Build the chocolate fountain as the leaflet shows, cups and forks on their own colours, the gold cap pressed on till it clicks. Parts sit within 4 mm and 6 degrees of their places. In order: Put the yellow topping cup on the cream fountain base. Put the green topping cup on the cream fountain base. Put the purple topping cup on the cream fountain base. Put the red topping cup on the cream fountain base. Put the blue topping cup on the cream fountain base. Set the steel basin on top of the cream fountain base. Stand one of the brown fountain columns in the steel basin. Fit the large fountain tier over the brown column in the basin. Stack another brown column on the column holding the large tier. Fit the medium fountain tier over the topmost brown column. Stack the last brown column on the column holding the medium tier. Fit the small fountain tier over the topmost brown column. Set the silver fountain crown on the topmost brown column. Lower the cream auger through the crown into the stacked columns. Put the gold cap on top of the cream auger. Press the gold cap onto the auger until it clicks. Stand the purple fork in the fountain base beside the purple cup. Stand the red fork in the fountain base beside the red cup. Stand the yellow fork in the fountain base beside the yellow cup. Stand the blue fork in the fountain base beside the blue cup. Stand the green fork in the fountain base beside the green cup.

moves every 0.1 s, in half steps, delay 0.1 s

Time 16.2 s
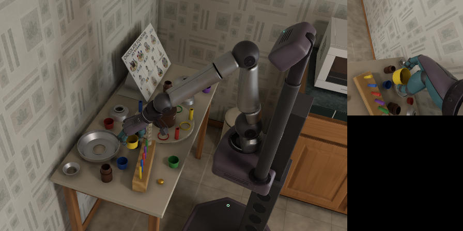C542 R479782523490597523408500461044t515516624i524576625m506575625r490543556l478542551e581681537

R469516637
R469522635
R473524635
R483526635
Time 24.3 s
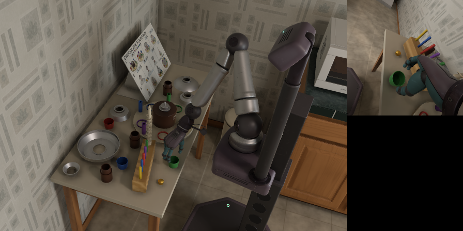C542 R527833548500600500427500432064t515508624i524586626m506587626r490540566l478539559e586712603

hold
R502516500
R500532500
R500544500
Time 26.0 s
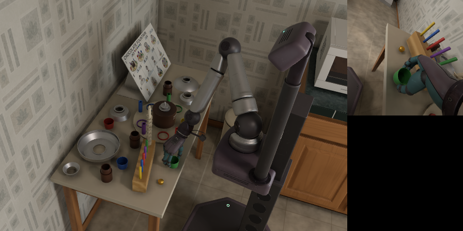C542 R527842548500600500426500432048t515515625i524578626m506578626r490540566l478539559e581720608

Rt500499500i500495500m500499500
Rt500501500i500499500m500499499
Rt500507499i500498499m500497498r500500499
Rt501514498i500496499m500494498r500500497l501500497
Rt501516498i499494499m500493499
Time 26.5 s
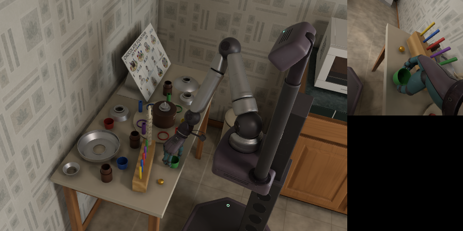C542 R527842548500600500426500432047t515514625i524576626m506576625r490540566l478539559e581720608

Rm500493499r500500497
Rt500515498i499492499m500491498r500500497l501501498
Rr500500497l501501498
Rr500500497l500501498
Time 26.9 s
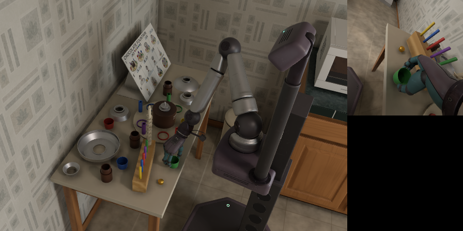C542 R527842548500600500426500432045t516516624i524576625m506575625r490540562l479539556e581720608

hold
Rt501515498r500501497l500500498
R502488500
R502466500m500492498l500501498
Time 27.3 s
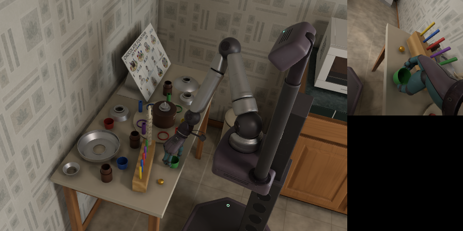C542 R527842548500600500426500432044t515516624i524576625m506575625r491540559l479540553e581720608

R503436507
R503410517r499501499l500501499
R504398537500502502500
R506404560498506500500
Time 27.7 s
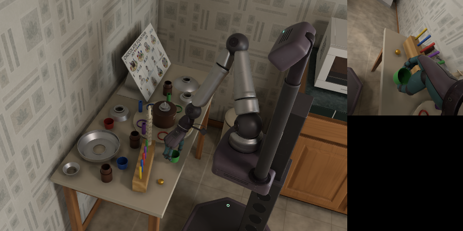C542 R527831550500600500426500432044t515516624i524576625m506575625r490541557l478541552e587712603

R506422582498516500500r500501499l500501499e601452456
R508444599498530500500e584464461
R507462613500538500500e570478469
R508476623500538500500e560490482
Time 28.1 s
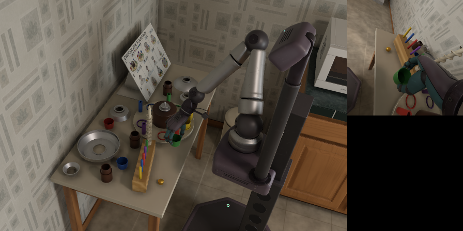C542 R528818564500600500419500441044t515516624i524576625m506575625r490542556l478542551e605702595

R508482633500536500500
R509484637500536500500
R509484637500536500500
R509482637500534500500
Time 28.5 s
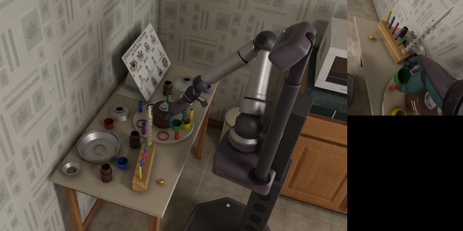C542 R529815586500600499408499460044t515516624i524576625m506575625r490542556l478542551e614701593

R507482637500534500500
R509484637502534498500
R510484635502536498500
R508486635502536498500
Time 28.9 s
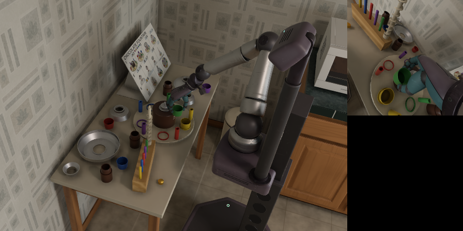C542 R530812610500600499402500480044t515516624i524576625m506575625r490542556l478542551e617702593

R507490627500540500500
R507500613500542500500
R505522600500538500500
R506548594502526500500
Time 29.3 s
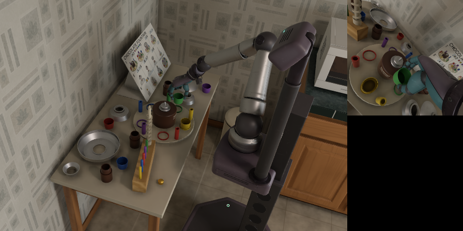C542 R531811634500600499400500506044t515516624i524576625m506575625r490542556l478542551e614704597

R504578582
R504600561
R502602535
R502590514
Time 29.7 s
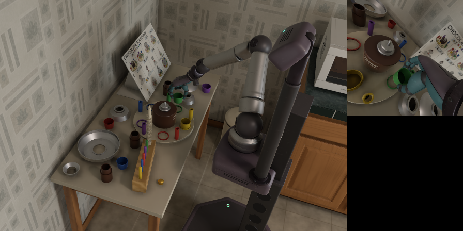C542 R531824646500600499401500512044t515516624i524576625m506575625r490542556l478542551e613713605

R501562504
R500534498
hold
hold
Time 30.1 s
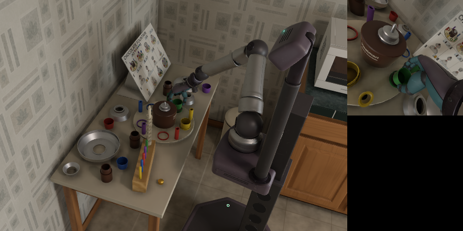C542 R531835647500600500401500512044t515516624i524576625m506575625r490542556l478542551e612723612

hold
hold
R502506498
R502514498
R502520498502502498500
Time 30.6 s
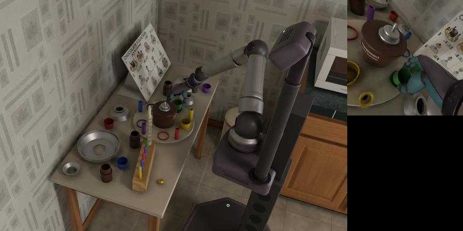C542 R531836647500600500401500512044t515516624i524576625m506575625r490542556l478542551e612723612

R500520498
R501514496502500498500
hold
hold
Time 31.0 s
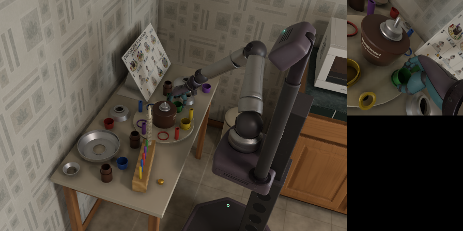C542 R531839647501600501401501512044t515516624i524576625m506575625r490542556l478542551e612725613

Rt501511499i499495500m500494499r500501500
Rt500504500i500498500m500498500
Rt500499500i500501500m500501500r500499500
Rt500497500i500503500m500503500r500499500
Rt500495500i500505500m500505500
Rt500493500i500508500m500509500r500499504l501498502
Rt500496500i500506500m500507500l501497504
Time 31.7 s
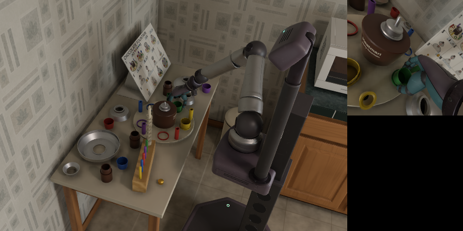C542 R532839647501600501401501512055t515511625i524581626m506581626r490541557l478542551e612725613

Ri500503500m500504500r500499507l500498504
Rl500499503
Rr500500504
Rl500500502
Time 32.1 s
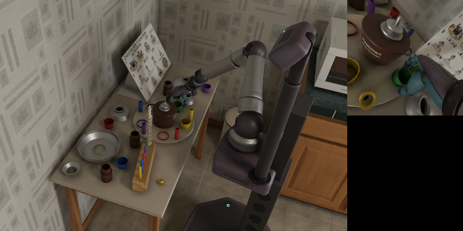C542 R531839647501600501401501512061t515509625i524584626m506585625r490540563l478540555e612725613

Rr500500502
Rl500500502
hold
R500494498r500500501l500500502
R500476498
R502452498l501500501
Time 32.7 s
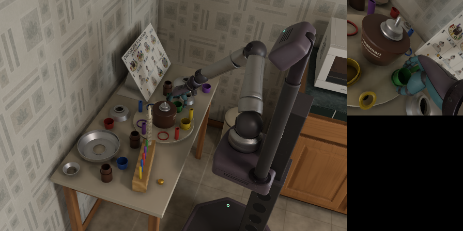C542 R531838647501600501401501512061t515509625i524584626m506585625r490540566l478539559e612724613

R506422503
R514402513t500499500i500502500m500502500
R529400531500506500500
R548414551500512500500
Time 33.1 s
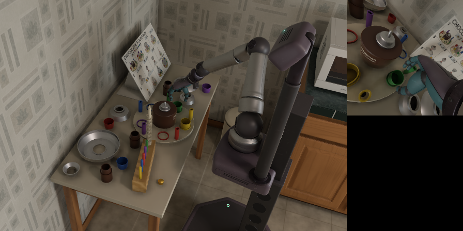C542 R533824649501600501401501513062t515508625i524586626m506586625r490540566l479539559e613715606

R567448572500522500500t500499500
R581480585498532502500
R588506594498536502500
R591518597500534502500
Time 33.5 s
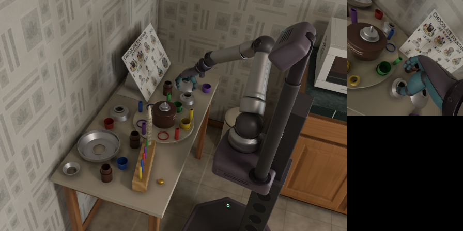C542 R544818661501600500403500526064t515508625i524586626m506587625r490540566l479539559e617713604

R591524597500532500500
R593526597500530500500
R591526598500530500500
R589526596502530500500
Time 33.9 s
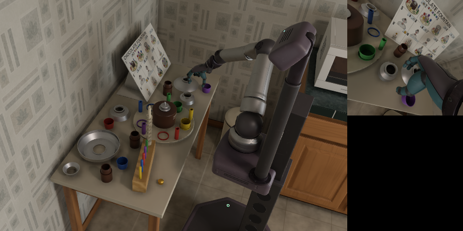C542 R560822678500600499410500544064t515508625i524586626m506587625r490540566l479539559e621718607

R582526589502530500500
R573530575502528500500
R550540553
R530546529
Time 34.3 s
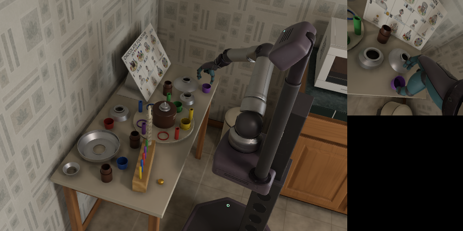C542 R573827694500600500419500559064t515508625i524586626m506587625r490540566l479539559e624726611

R512536512
hold
hold
hold
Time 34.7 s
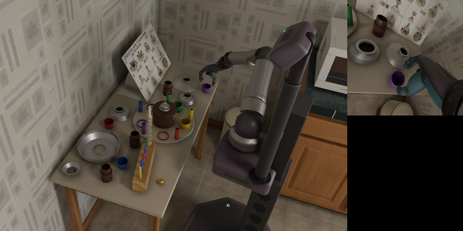C542 R576833697500600500420500560064t515508625i524586626m506587625r490540566l479539559e625732613

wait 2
R501516496500502500500
R501534494
R499548494
R499546496
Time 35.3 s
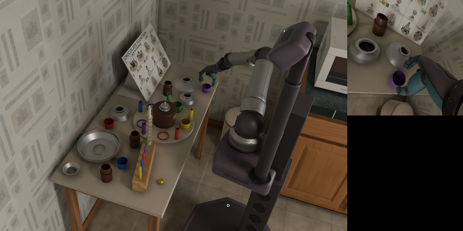C542 R576835696500600500421500561064t515508625i524586626m506587625r490540566l479539559e625733614

R501534496
R501520496
hold
hold
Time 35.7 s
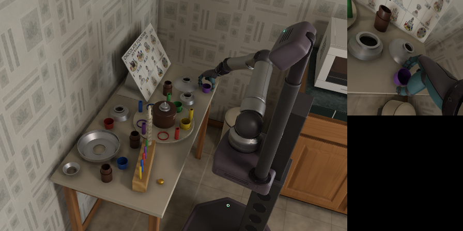C542 R575842696500600500421500561064t515508625i524586626m506587625r490540566l479539559e625738616

hold
Rt500504500i500496500m500495500
hold
Rt500504500i500496500m500495500
Rt500504500i500495500m500495500
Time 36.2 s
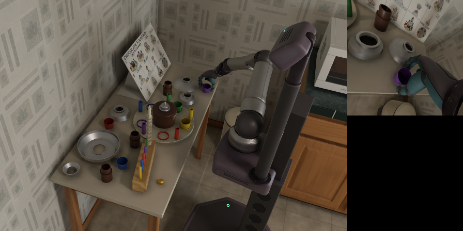C542 R576842696500600500421500561058t515510625i524583626m506583626r490540566l479539559e625738616

Rt500504500i500495500m500495500
Rt500504500i500495500m500495500
Rt500504500i500495500m500495500
Rt500499500i500495500m501495500
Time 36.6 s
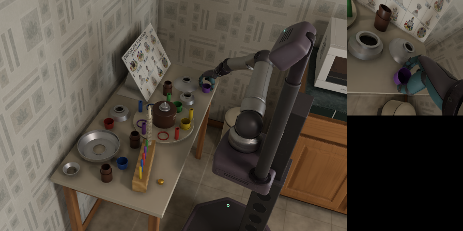C542 R576842696500600500421500561049t515514625i524578626m506578626r490540566l479539559e625738616

Rt499500500i500499500m501499500
Rt500507499i500498499m500498499r500500499
Rt501514498i499497499m500497498r500500497l500500498
Rt501517498i499494499m499494498
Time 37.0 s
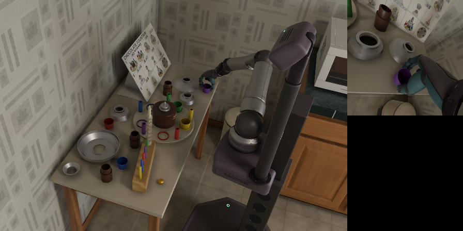C542 R576842696500600500421500561047t515513625i524576626m507576626r490540566l479539559e625738616

Rt501515498m500493498r500500497l500500497
Ri499492499m500491498r500500497
Rl501501498
Rr500500497l501501498
hold
